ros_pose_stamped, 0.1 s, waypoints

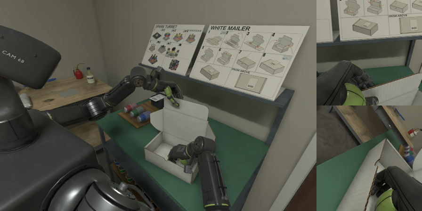R 462 -148 897, 16 4 -99, -2 100 3, 50, tips 8 2 125, 20 66 124, 4 68 126, -12 69 121, -21 38 55. L 574 -80 1167, 12 -58 -81, -99 0 -15, 17, tips 15 -30 124, 21 -63 126, 4 -63 125, -12 -63 122, -28 -65 109. Base. Camera -3 -370 1501, 72 50 -48, 57 -82 -1
right_pose: {position: {x: 0.4618, y: -0.1483, z: 0.8970}, orientation: {x: -0.008, y: 0.997, z: 0.017, w: 0.081}}
right_gripper: {position: 0.0503}
right_thumb: {thumb_x: 0.0079, thumb_y: 0.0016, thumb_z: 0.1246}
right_index: {index_x: 0.0199, index_y: 0.0660, index_z: 0.1243}
right_middle: {middle_x: 0.0044, middle_y: 0.0678, middle_z: 0.1258}
right_ring: {ring_x: -0.0123, ring_y: 0.0694, ring_z: 0.1212}
right_little: {little_x: -0.0210, little_y: 0.0375, little_z: 0.0547}
left_pose: {position: {x: 0.5741, y: -0.0804, z: 1.1674}, orientation: {x: 0.658, y: -0.686, z: 0.264, w: 0.164}}
left_gripper: {position: 0.0174}
left_thumb: {thumb_x: 0.0153, thumb_y: -0.0301, thumb_z: 0.1244}
left_index: {index_x: 0.0207, index_y: -0.0626, index_z: 0.1255}
left_middle: {middle_x: 0.0040, middle_y: -0.0625, middle_z: 0.1254}
left_ring: {ring_x: -0.0124, ring_y: -0.0631, ring_z: 0.1217}
left_little: {little_x: -0.0280, little_y: -0.0647, little_z: 0.1094}
base: {forward: 0.0000, left: 0.0000, turn_left: 0.000}

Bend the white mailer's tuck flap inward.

right_pose: {position: {x: 0.4618, y: -0.1514, z: 0.8822}, orientation: {x: -0.008, y: 0.997, z: 0.020, w: 0.076}}
right_gripper: {position: 0.0473}
right_thumb: {thumb_x: 0.0102, thumb_y: 0.0056, thumb_z: 0.1253}
right_index: {index_x: 0.0199, index_y: 0.0679, index_z: 0.1254}
right_middle: {middle_x: 0.0044, middle_y: 0.0678, middle_z: 0.1257}
right_ring: {ring_x: -0.0121, ring_y: 0.0683, ring_z: 0.1204}
right_little: {little_x: -0.0211, little_y: 0.0375, little_z: 0.0547}
left_pose: {position: {x: 0.5752, y: -0.0818, z: 1.1667}, orientation: {x: 0.657, y: -0.687, z: 0.266, w: 0.163}}
left_gripper: {position: 0.0062}
left_thumb: {thumb_x: 0.0153, thumb_y: -0.0353, thumb_z: 0.1244}
left_index: {index_x: 0.0207, index_y: -0.0549, index_z: 0.1256}
left_middle: {middle_x: 0.0040, middle_y: -0.0560, middle_z: 0.1254}
left_ring: {ring_x: -0.0124, ring_y: -0.0566, ring_z: 0.1217}
left_little: {little_x: -0.0279, little_y: -0.0567, little_z: 0.1094}
base: {forward: -0.0001, left: 0.0001, turn_left: 0.001}
